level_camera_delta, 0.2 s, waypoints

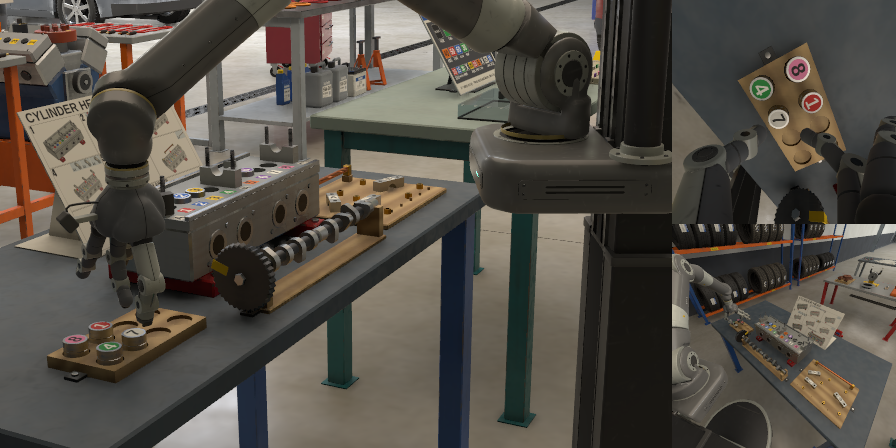R -293 530 1403, -2 100 5, -55 -6 84, 45, tips 0 -36 176, 30 122 159, 0 33 178, -30 124 157. Base. Camera 614, 0 29 96, 100 1 0

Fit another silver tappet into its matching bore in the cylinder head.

R498509492499500501499t500500500i500502498m500500500r500500500 B500500500
